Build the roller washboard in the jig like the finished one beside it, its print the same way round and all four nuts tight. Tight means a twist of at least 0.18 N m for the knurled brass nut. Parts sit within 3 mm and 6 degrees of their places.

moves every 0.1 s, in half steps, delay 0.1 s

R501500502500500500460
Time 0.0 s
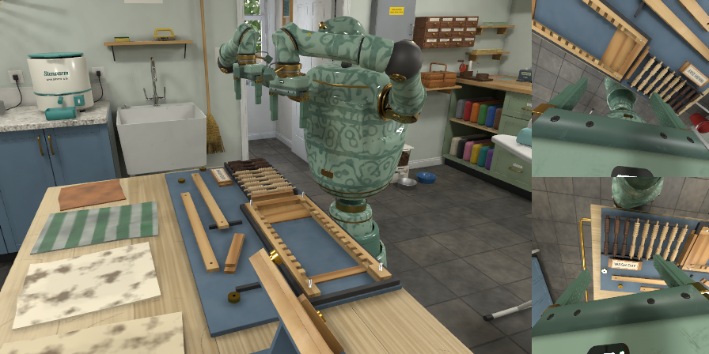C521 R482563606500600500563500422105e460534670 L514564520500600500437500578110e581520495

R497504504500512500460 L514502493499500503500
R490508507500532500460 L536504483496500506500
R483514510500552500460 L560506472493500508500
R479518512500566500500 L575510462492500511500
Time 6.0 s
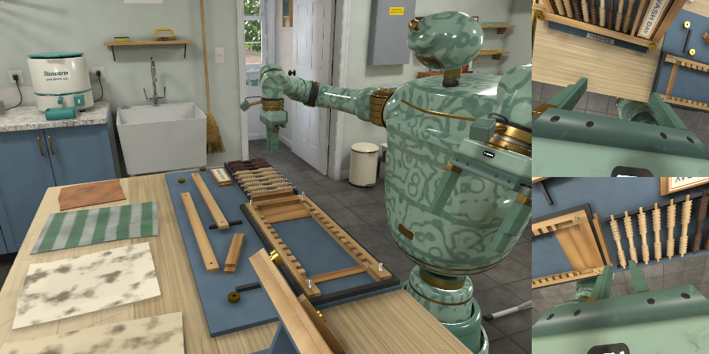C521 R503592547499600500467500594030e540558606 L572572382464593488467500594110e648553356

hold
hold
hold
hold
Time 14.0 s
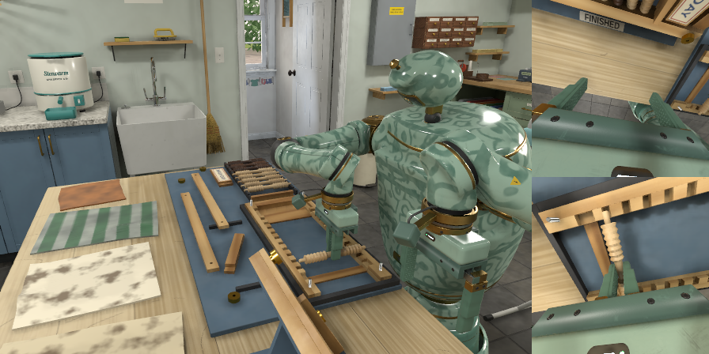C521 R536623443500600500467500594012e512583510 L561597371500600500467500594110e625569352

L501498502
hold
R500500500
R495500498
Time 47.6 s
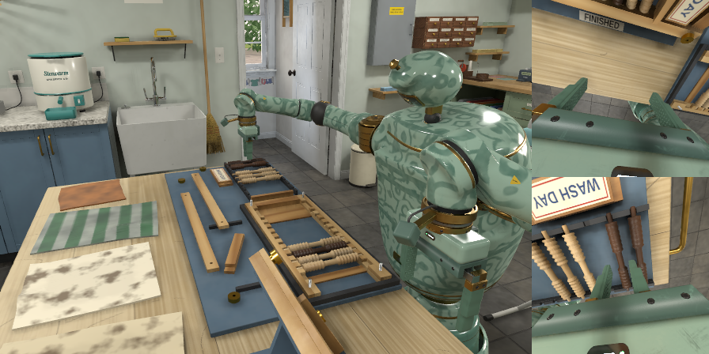C521 R480619610500600499467501594030e551577615 L561597371500600500467500594110e625569352

hold
hold
R501520497
R501540497
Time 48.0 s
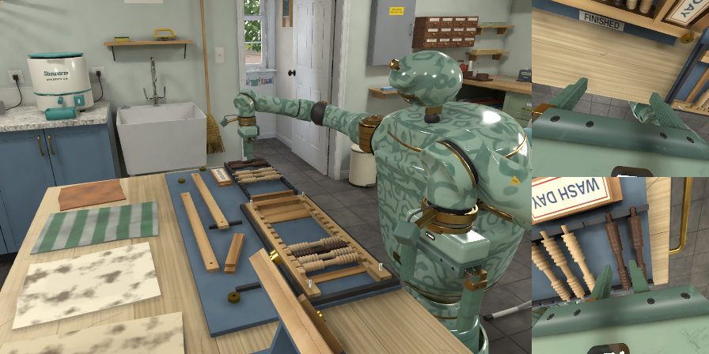C521 R480622609500600500467500594030e551578615 L561597371500600500467500594110e625569352

R502542499
R501532502
R503518501
R502506499
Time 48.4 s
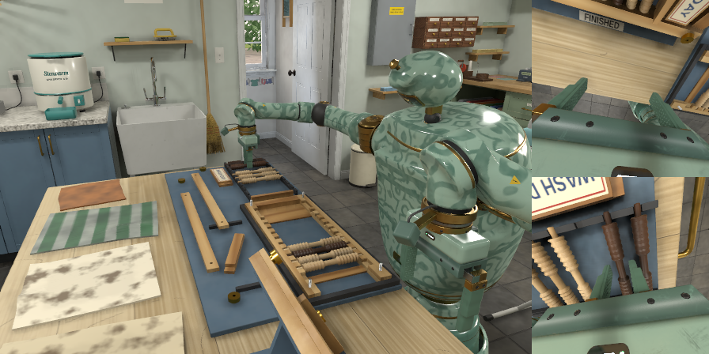C521 R480628609500600500467500594030e552578615 L561597371500600500467500594110e625569352

hold
R500498500
R500498500500500500470
hold
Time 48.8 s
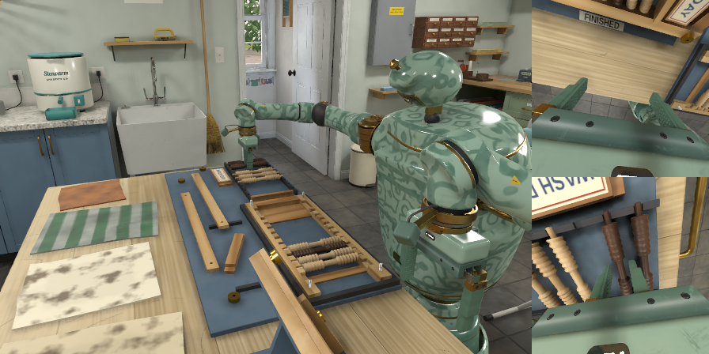C521 R480628609500600500467500594013e552578615 L561597371500600500467500594110e625569352

hold
hold
R500494500
R502468499
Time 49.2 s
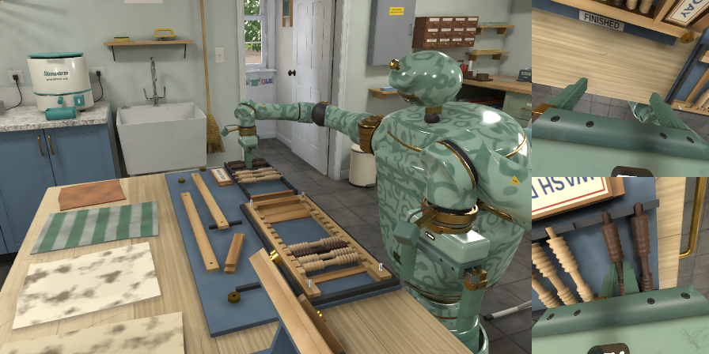C521 R480628609500600500467500594012e552578615 L561597371500600500467500594110e625569352

R504442494
R512440464
R522452430
R530474409
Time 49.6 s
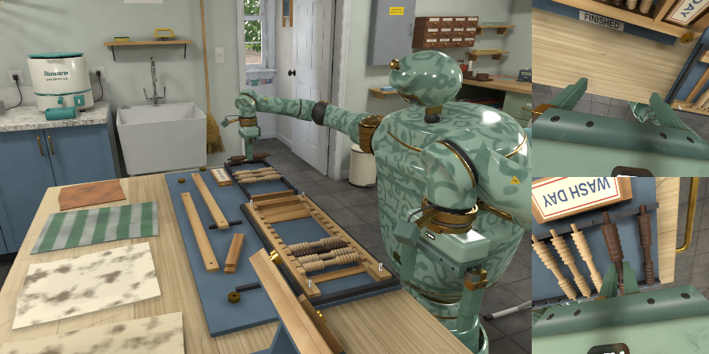C521 R482616601500600500467500594012e552577615 L561597371500600500467500594110e625569352

R535492400
R535500395
R533500396498500501500
R534500393
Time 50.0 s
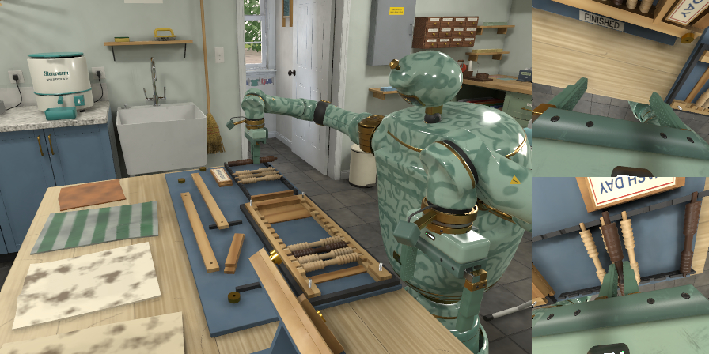C521 R490615579500600501467499594012e551577615 L561597371500600500467500594110e625569352

R537500394
R537502394e461500483
R534502393e454496477
R534500393497500499500
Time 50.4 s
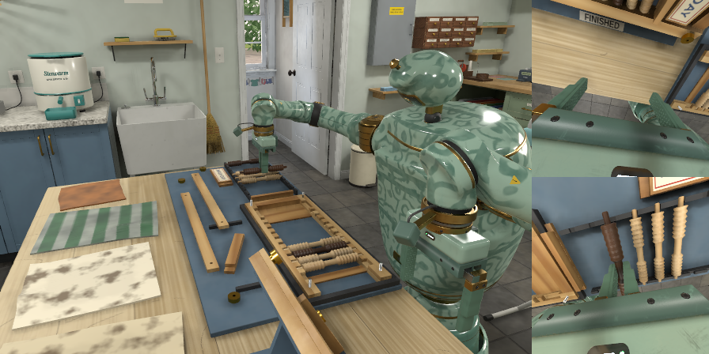C521 R498615554499600501467499594012e543577611 L561597371500600500467500594110e625568352

R534500393
R535500395
R535500395
R534500393
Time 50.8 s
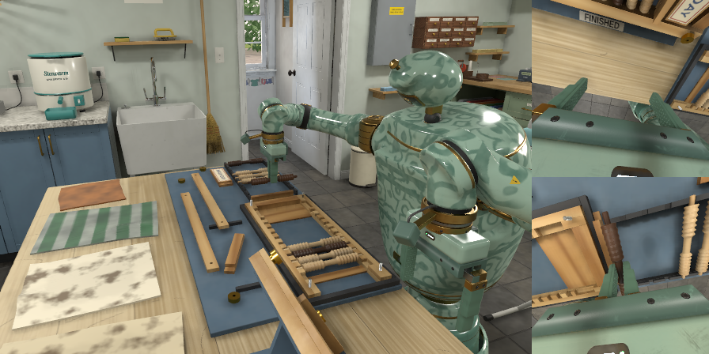C521 R505615534500600501467499594012e529578600 L561597371500600500467500594110e625569352

R535500395
R537500394
R537500394
R535500395
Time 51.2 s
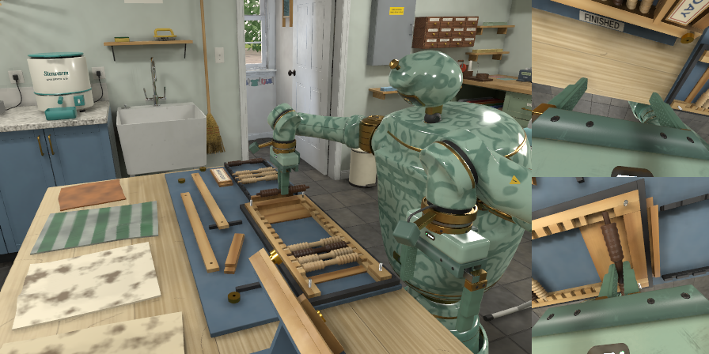C521 R514615509500600501467499594012e514579581 L561597371500600500467500594110e625569352

R534500393
R534500393497500499500
R535500395
R536500397
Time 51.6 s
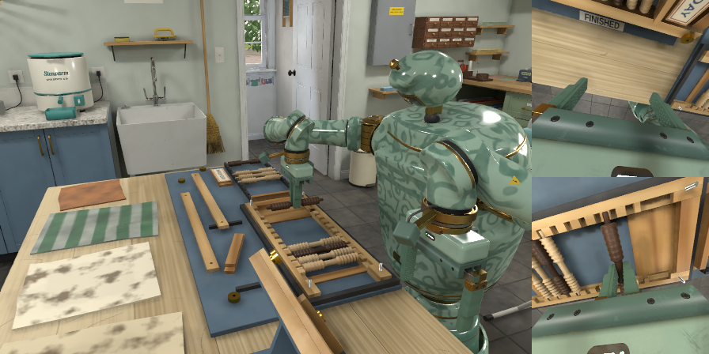C521 R520615489500600501467499594012e506580557 L561597371500600500467500594110e625569352

R533502401
R527510421
R519520442
R511532468
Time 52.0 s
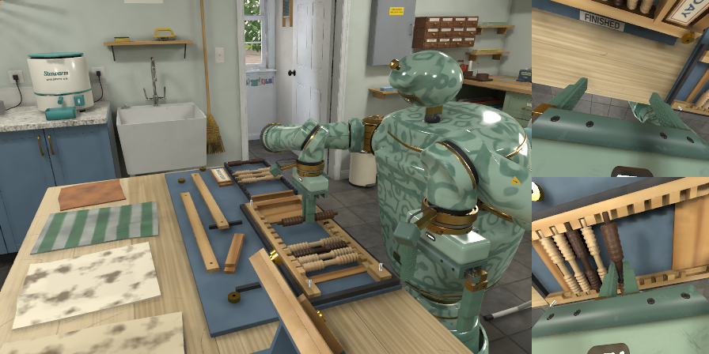C521 R526617471500600501467499594012e505581538 L561597371500600500467500594110e625569352

R507538486
R504524494
R502508499
hold
